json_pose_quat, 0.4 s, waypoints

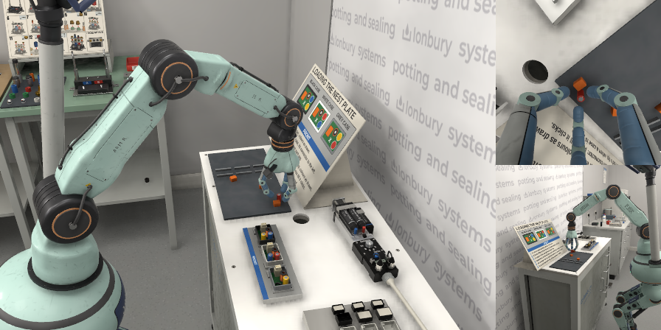R 493 166 42, -1 0 -100, -37 93 0, 32, tips 0 -24 146, 21 12 147, -20 12 146. Base. Camera 185 -920 845, 17 83 -53, 98 -20 0
{"arm": {"position": [0.493, 0.166, 0.042], "rotation": [0.004, 0.189, -0.982, 0.000], "gripper": 0.032, "thumb": [0.000, -0.024, 0.146], "index": [0.021, 0.012, 0.147], "middle": [-0.020, 0.012, 0.146]}, "base": [0.000, 0.000, 0.000]}

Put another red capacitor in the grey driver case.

{"arm": {"position": [0.493, 0.166, 0.036], "rotation": [0.003, 0.189, -0.982, 0.000], "gripper": 0.030, "thumb": [0.000, -0.021, 0.146], "index": [0.019, 0.011, 0.147], "middle": [-0.019, 0.011, 0.146]}, "base": [0.000, 0.001, 0.000]}
